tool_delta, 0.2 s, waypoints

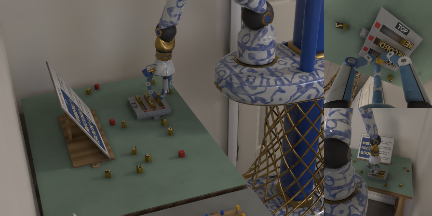R -50 929 1723, -13 99 -2, -31 -2 95, 15, tips 0 -14 145, 15 7 146, -14 6 146. Base. Camera 990, -2 50 87, 100 5 0

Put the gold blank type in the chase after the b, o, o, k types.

R499501506500500496485i496500499m504500499 B500500500
